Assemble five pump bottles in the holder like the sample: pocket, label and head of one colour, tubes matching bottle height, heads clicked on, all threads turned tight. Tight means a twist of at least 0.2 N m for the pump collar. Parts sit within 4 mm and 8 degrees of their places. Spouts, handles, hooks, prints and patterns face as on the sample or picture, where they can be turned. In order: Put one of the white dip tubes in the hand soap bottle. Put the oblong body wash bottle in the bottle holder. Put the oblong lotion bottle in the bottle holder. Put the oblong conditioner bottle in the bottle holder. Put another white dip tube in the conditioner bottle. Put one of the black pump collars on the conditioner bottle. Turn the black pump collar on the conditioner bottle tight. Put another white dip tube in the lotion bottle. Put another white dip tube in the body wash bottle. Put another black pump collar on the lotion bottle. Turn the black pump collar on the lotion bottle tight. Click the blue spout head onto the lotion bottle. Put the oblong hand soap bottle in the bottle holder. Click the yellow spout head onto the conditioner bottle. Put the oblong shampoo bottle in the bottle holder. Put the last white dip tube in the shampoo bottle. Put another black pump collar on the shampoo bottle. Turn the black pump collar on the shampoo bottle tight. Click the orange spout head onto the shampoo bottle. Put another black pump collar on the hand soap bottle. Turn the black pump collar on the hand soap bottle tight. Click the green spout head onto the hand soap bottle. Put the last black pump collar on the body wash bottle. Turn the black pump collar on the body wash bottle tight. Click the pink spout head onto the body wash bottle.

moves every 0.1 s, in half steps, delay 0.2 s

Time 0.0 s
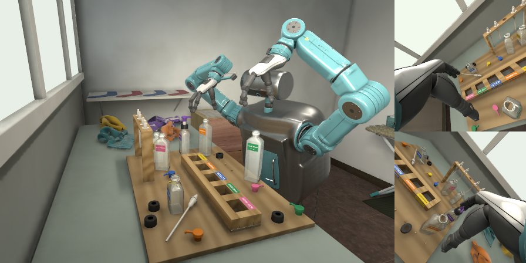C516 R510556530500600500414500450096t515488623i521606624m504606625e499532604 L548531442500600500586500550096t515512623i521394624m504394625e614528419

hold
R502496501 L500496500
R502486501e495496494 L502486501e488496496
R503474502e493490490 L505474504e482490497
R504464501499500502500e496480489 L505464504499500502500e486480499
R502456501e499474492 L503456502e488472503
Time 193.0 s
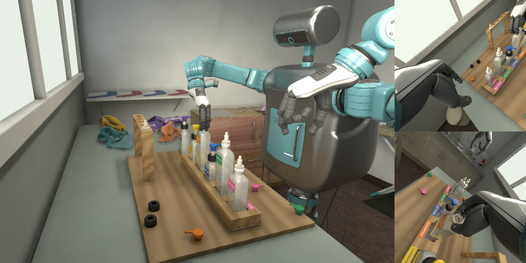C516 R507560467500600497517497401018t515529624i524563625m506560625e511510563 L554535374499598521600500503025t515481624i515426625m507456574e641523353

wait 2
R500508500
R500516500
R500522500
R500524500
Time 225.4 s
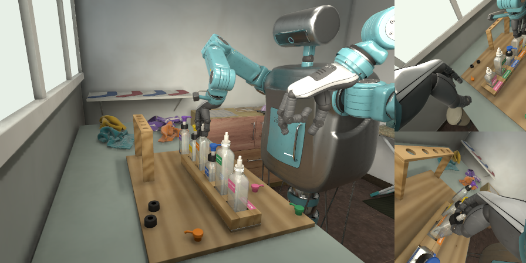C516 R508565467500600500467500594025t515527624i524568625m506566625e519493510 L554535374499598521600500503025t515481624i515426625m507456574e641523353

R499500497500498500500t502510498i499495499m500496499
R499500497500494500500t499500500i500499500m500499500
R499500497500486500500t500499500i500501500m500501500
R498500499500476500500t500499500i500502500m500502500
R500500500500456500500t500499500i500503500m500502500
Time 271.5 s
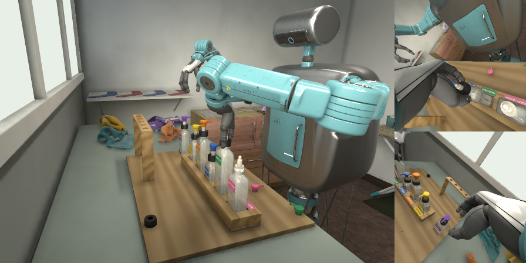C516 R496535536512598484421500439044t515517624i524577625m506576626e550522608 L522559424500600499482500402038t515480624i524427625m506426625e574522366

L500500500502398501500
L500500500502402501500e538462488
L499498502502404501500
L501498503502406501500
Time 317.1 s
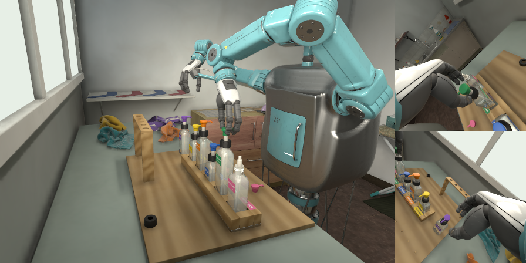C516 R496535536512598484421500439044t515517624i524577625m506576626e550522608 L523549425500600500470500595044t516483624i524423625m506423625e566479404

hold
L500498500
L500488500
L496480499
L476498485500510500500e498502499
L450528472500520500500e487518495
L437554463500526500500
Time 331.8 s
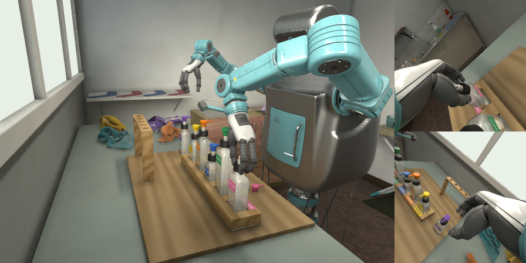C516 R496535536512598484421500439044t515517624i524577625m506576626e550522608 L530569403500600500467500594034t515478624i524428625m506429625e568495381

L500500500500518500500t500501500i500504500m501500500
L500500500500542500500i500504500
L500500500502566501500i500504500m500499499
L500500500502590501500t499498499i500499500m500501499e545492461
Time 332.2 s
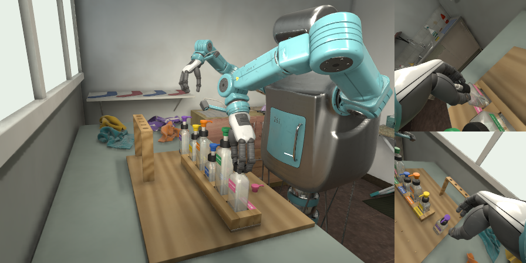C516 R496535536512598484421500439044t515517624i524577625m506576626e550522608 L530569404500600500476500597028t516476625i524432625m506431626e569494380

L500500500500606500500t500490498i500502499m500505499
L500500500500612500500t501484496i499505498m500508498e576504440
L500502500500612500500t501480495i499508498m499511497
L500502500500612500500m499511496
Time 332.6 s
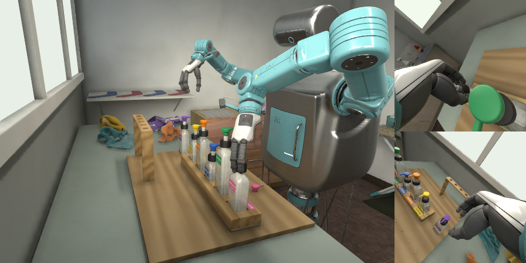C516 R496535536512598484421500439044t515517624i524577625m506576626e550522608 L530569404500600500535500594027t516475624i524434625m507431625e577493373

L502500501500612500500
L500500500500606500500m500511496
L501502498502598501500
L501502498502592501500t500482495
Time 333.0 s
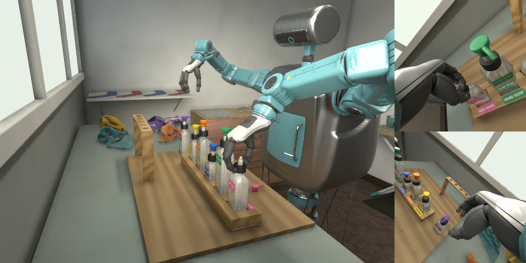C516 R496535536512598484421500439044t515517624i524577625m506576626e550522608 L530569404501600500592500539024t517473624i524436625m506432625e597499359

L501502498501586498500
L499502497500582500500e514532490
L496500499502582501500e500546489
L499500497502582501500e486552491
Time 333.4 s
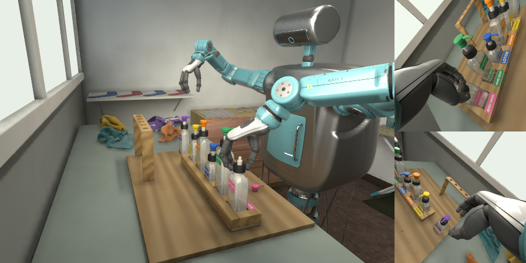C516 R496535536512598484421500439044t515517624i524577625m506576626e550522608 L530569404501600499596499472024t517473624i524436625m506432625e609507353

Re498502499 L498502499500586500500e466546499
L500502500500596500500
L500502500500606500500t499483495
L500502500499612502500
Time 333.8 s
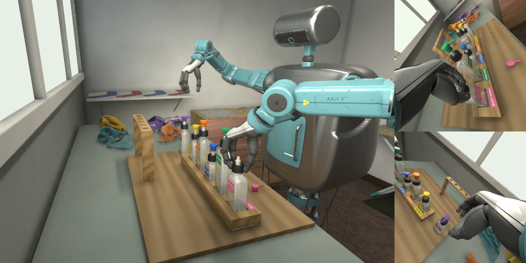C516 R496535536512598484421500439044t515517624i524577625m506576626e550522608 L530569404500600500564500424023t517473624i524436625m506432625e607516352

L499502502499614502500
L501502503498614499500e407500542
L500502500498612499500
L500502500498602499500e422488549
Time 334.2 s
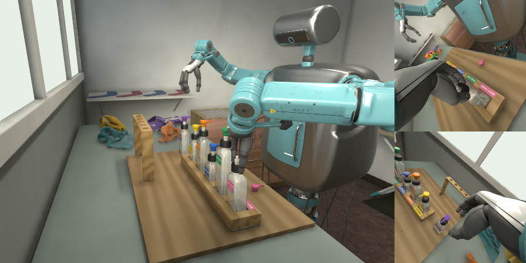C516 R496535536512598484421500439044t515517624i524577625m506576626e550522608 L530569404499600500492500400023t516473624i524436625m506432625e591520356

L500502500498584499500
L501502498496550499500
hold
L501502498497504501500
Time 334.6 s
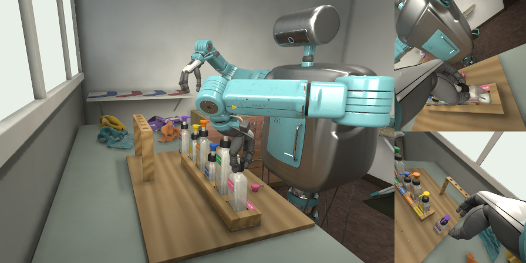C516 R496535536512598484421500439044t515517624i524577625m506576626e550522608 L530569404500600501429501430023t516473624i524436625m506432625e575519365

Lt498485495
Lt497489497i499503499m500509497
L498500499500498500500t499494499i500502500m500504499
L498500499500496500500t501499500i500499500m500500501
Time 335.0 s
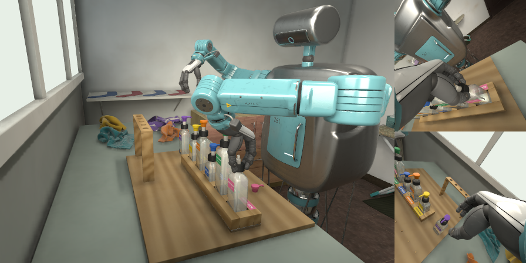C516 R496535536512598484421500439044t515517624i524577625m506576626e550522608 L530570404500600500423500437024t516473624i524436625m506432625e574519366

L496500501500492500500t501500500m500499500
L498502499500484500500t501501500i500498500m500498500
L500502500500466500500t500501500i500498500m500498499e522494484
L500502500500444500500t500502500i500497500m500497500
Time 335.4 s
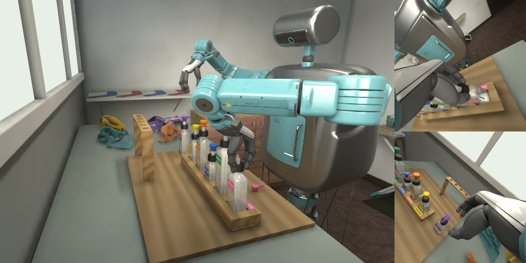C516 R496535536512598484421500439044t515517624i524577625m506576626e550522608 L530569404500600500425500434026t516474624i524435625m506431626e574519366

L500500500500422500500t500506500i500492500m500494500
L501500498500404500500m500496500e575502456
L501498498500394500500m500498500
L500500500500390500500t499502500e592494462
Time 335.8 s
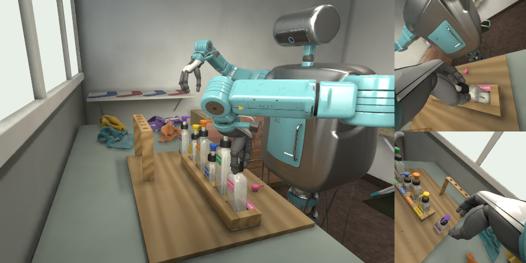C516 R496535536512598484421500439044t515517624i524577625m506576626e550522608 L530570404500600500454500411032t516477624i524431625m506427625e581519361

L500498500502390501500
L502500501501392503500e582484478
L502500501502398501500i500499501
L499498502502406501500
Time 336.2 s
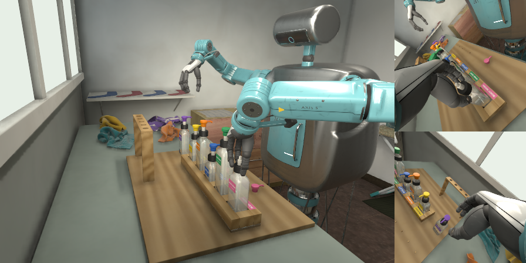C516 R496535536512598484421500439044t515517624i524577625m506576626e550522608 L530570403500600499530499405040t515481624i524426625m506425625e599518353

L499498502502412501500
L500500500500416500500
L500500500500416500500
L498500499500412500500
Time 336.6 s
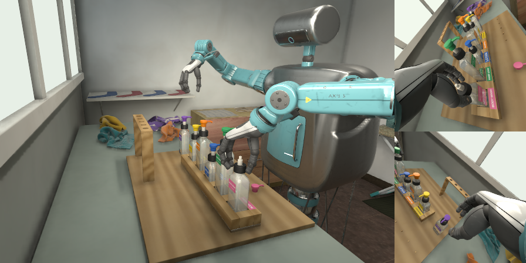C516 R496535536512598484421500439044t515517624i524577625m506576626e550522608 L530570404500600500584500446041t515481624i524425626m506425625e610515351

L498498499500404500500
L498500499500396500500
L497500501499390502500
L497500501499388502500e392468549
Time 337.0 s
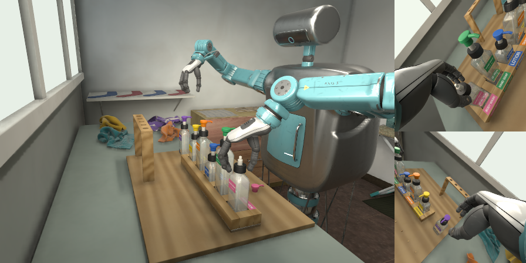C516 R496535536512598484421500439044t515517624i524577625m506576626e550522608 L530570403501600500600499506041t515481624i524425626m506425625e605512353

L498500499500388500500
L500500500500388500500e404472564
L502500501501390498500e417456575
L500498500498392499500e433444578
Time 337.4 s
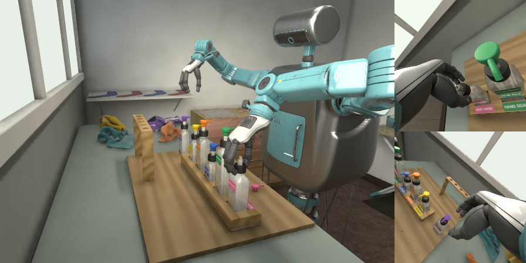C516 R496535536512598484421500439044t515517624i524577625m506576626e550523608 L530570403500600500566500575041t515481624i524425626m506425625e585507361

L500500500498402499500e450452570
L500500500498422499500e466472550
L500500500500456500500
hold
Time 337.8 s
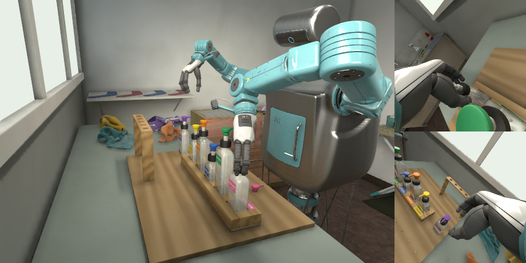C516 R496535537512598484421500439044t515517624i524577625m506576626e550522608 L530570404500600500496500600041t515481624i524425626m506425625e571497376

hold
hold
L499500502500502500500t500496500i500505500m500504500
L500500500500504500500t500495500i500507500m500505500
L500500500500506500500t500495500m500505500
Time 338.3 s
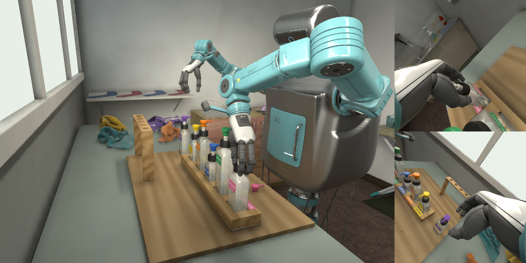C516 R496535536512598484421500439044t515517624i524577625m506576626e550522608 L530570404500600500477500597041t515481624i524425626m506425625e569496379

L500500500500508500500t500496500i500507500m500505500
L498500499500512500500t500496500i500507500m500505500
L498500499500518500500t500501500i500504500m500505500
L500500500500540500500t500494499i499504499m500502499
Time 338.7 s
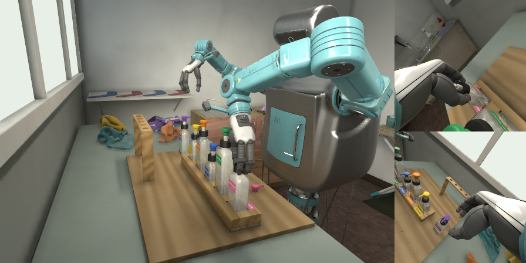C516 R496535536512598484421500439044t515517624i524577625m506576626e550522608 L530570404500600500481500598030t515476624i524432626m506430625e569496379

L500500500500566500500t501482495i499508497m500506497e532490475
L500500500500590500500t502471490i498513495m500510495
L500500500500604500500t503470489i498514495m500513495e568498445
L502500501502612501500t503471490i497515495m499514495
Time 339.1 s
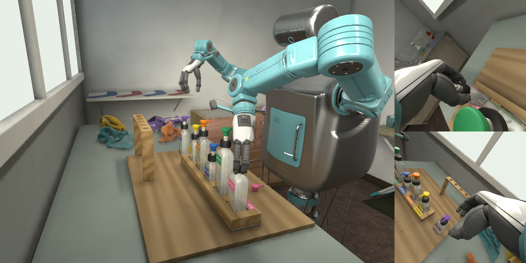C516 R496535536512598484421500439044t515517624i524577625m506576626e550522608 L529570404500600500509500600026t515476624i524435626m506433625e572495376

L502500501500614500500t502472490e598520430
L502500501500612500500m499515494
L500500500500610500500i498515495
L500500500500600500500e585556456
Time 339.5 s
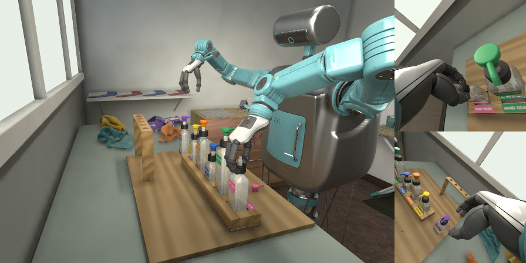C516 R496535536512598484421500439044t515517624i524577625m506576626e550522608 L530570404500600500577500564024t516473624i524436625m506433625e589497363

L498500499500582500500
L499500497502548501500
L498500499502518501500
hold
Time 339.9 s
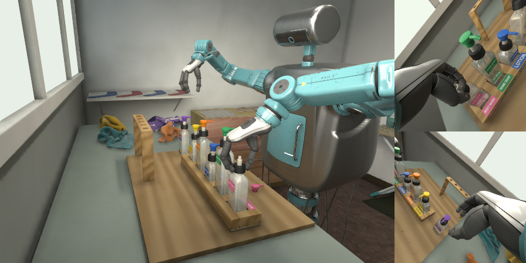C516 R496535536512598484421500439044t515517624i524577625m506576626e550522608 L530570404500600499600500499024t516473624i524436625m506433625e606506354

hold
hold
L501500498500524500500
L500500500500550500500
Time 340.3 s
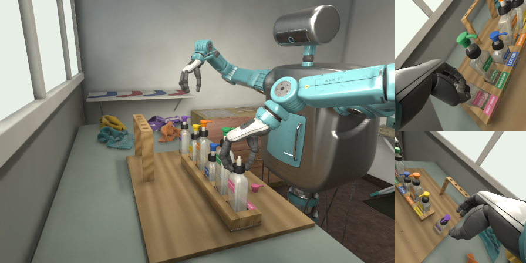C516 R496535536512598484421500439044t515517624i524577625m506576626e550522608 L530570404500600500600500491024t517474624i524436625m506434625e608507353

L500500500500560500500t499472490m500513495
L500500500500556500500
L498500499499538502500t495471490
hold
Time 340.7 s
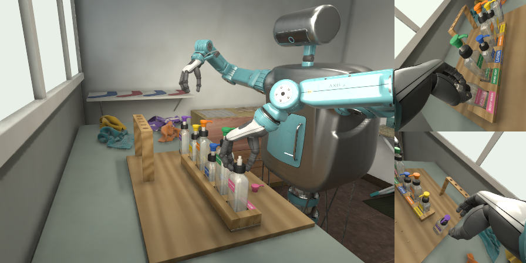C516 R496535536512598484421500439044t515517624i524577625m506576626e550522608 L530570404500600500592500460023t521474624i524436625m505435625e610509353

Lt492471490m501510496
hold
hold
L499500502500516500500t491471489
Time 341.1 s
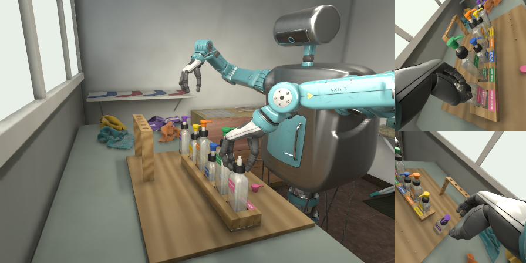C516 R496535536512598484421500439044t515517624i524577625m506576626e550522608 L530570404500600500587500450023t521474624i524435625m506435625e610510352

L499500502500532500500
L500500500500538500500
L500500500500536500500t489471489
L499500502500524500500
